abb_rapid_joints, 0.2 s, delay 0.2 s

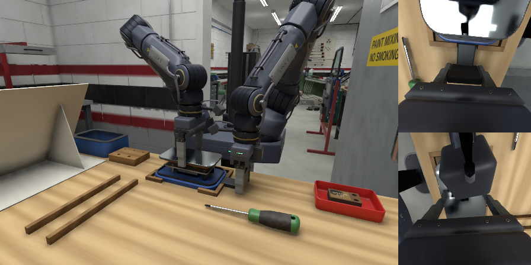R joints -6 49 36 98 -49 65 -24, 430 1 950, 0 0 -100, 100 0 0, 101. L joints -7 36 1 110 -31 41 -58, 431 159 897, 0 0 -100, -100 1 0, 64. Torso joints 539. Base. Camera 982 273 1198, -88 -39 -28, -41 91 1
T_ROB_R: MoveAbsJ [-5.6,48.5,36.2,97.6,-48.9,64.5,-24.4], vmax, fine, tool0;
T_ROB_R: g_MoveTo 101.2;
T_ROB_L: MoveAbsJ [-7.3,36.0,0.5,110.0,-31.2,41.3,-57.7], vmax, fine, tool0;
T_ROB_L: g_MoveTo 63.9;
Set_torso [539.1];
Set_base [0.0,0.0,0.0];

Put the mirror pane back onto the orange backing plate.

T_ROB_R: MoveAbsJ [-5.6,48.2,36.3,97.6,-48.6,64.8,-24.6], vmax, fine, tool0;
T_ROB_R: g_MoveTo 110.0;
T_ROB_L: MoveAbsJ [-7.5,36.1,0.3,110.5,-31.7,40.2,-57.2], vmax, fine, tool0;
T_ROB_L: g_MoveTo 87.9;
Set_base [-0.1,-0.1,0.0];
